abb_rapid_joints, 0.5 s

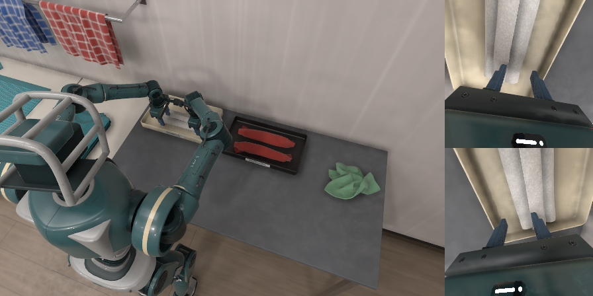R joints 90 7 -118 54 -78 64 -44, 593 -71 46, 10 -1 -100, 100 0 10, 51. L joints 90 14 -116 59 100 -64 -45, 593 112 46, 9 0 -100, -100 -1 -9, 51. Torso joints 449. Base. Camera -145 -474 1122, 52 21 -83, 34 -94 -3
T_ROB_R: MoveAbsJ [89.7,7.0,-117.7,54.5,-78.1,64.1,-44.0], vmax, fine, tool0;
T_ROB_R: g_MoveTo 50.6;
T_ROB_L: MoveAbsJ [89.6,14.1,-116.0,59.2,100.0,-63.6,-45.4], vmax, fine, tool0;
T_ROB_L: g_MoveTo 51.4;
Set_torso [448.7];
Set_base [0.0,0.0,0.0];

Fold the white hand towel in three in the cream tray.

T_ROB_R: MoveAbsJ [89.2,7.1,-116.8,50.6,-77.2,65.3,-48.0], vmax, fine, tool0;
T_ROB_R: g_MoveTo 38.3;
T_ROB_L: MoveAbsJ [89.4,14.2,-115.0,56.1,100.3,-64.4,-48.5], vmax, fine, tool0;
T_ROB_L: g_MoveTo 38.4;
